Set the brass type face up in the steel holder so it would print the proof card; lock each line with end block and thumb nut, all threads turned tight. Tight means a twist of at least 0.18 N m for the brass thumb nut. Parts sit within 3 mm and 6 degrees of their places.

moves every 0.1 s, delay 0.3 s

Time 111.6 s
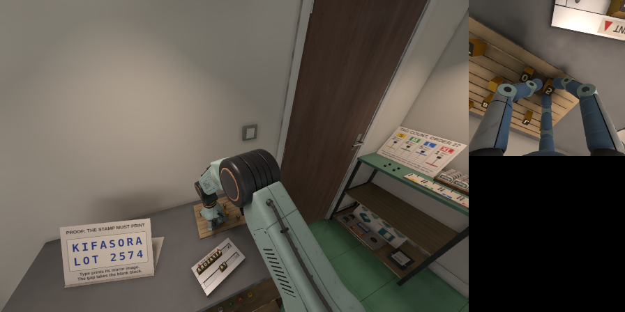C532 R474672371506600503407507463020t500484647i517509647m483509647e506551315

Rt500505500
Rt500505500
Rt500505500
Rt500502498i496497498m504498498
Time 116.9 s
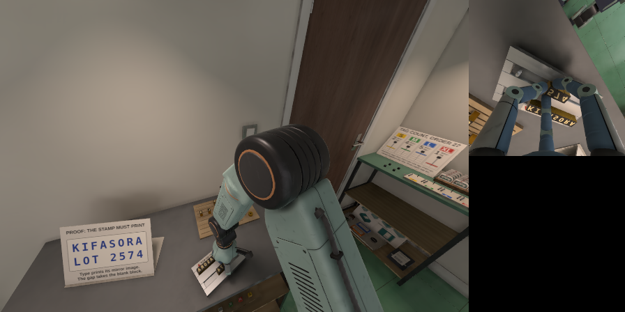C532 R490671327500600500425500433018t500491645i518511646m481510646e515531297

Ri497498500
hold
hold
hold
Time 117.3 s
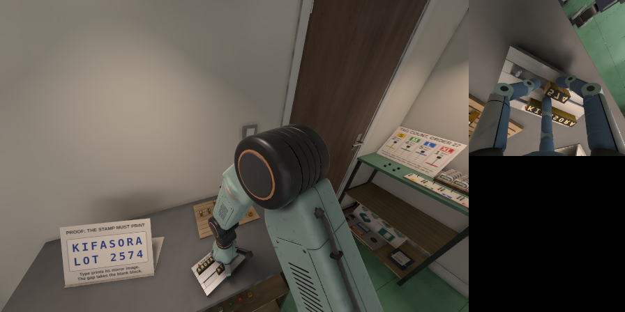C532 R490671327500600500425500433031t500479646i521512646m478512646e515531297

R500495501t500499500
R500490502
R500485508500498500500
R499483517500496500500
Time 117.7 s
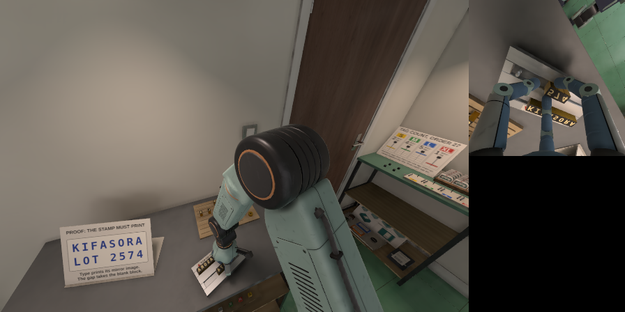C532 R491670328500600499426500433028t500478646i519511646m480511646e515530296

R499486531500493501500
R499492541499491501500
R500497550499489501500
R500500555500488501500
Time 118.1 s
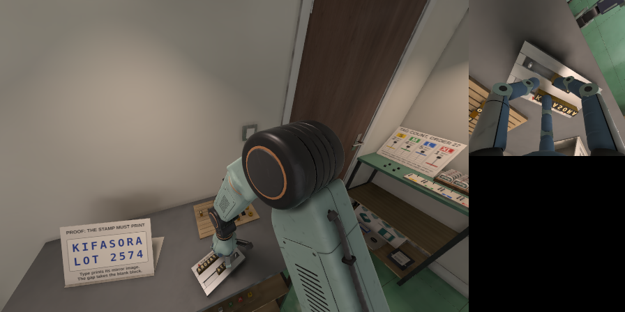C532 R490664335500600500429500429029t500478646i519511646m480511646e518529296

R499500555501488502500
R499500557501487502500
R500500557501487502500
R499500556500487502500
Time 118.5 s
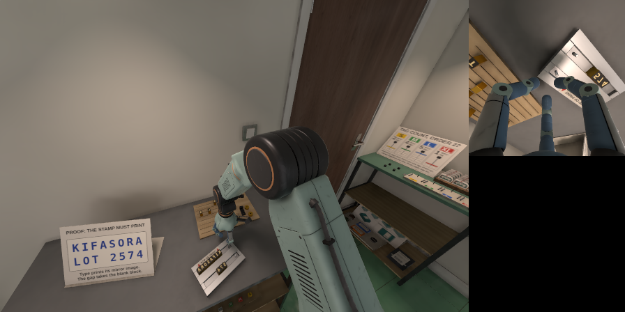C532 R490663357498600498443498418029t500478646i519511646m480511646e518536306

R499500556501488502500
R500501557501488502500
R499502556501488502500
R499504555501488502500
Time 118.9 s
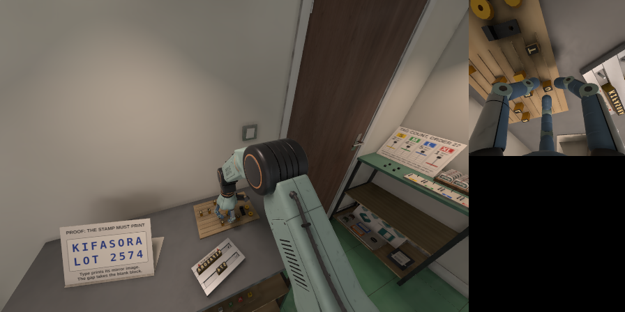C532 R490663382496600497460496409029t500478646i519511646m480511646e518549319

R499506552502488502500
R499507546502490501500
R499506533501493501500
R500505522501495501500
